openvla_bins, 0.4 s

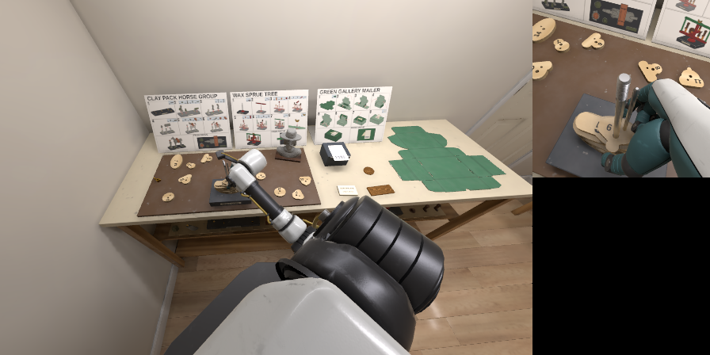R -156 14 752, -47 69 55, -8 -66 75, 34, tips 15 13 125, 15 80 125, 7 43 74, -10 40 66, -22 39 59. Base. Head -45 50. Camera 694, 0 -64 -77

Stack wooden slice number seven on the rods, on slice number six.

159 97 109 131 129 114 89 128 128 128 128 128 128 128 128 128 128 128 128 128 128 128 128 128 128 128 128
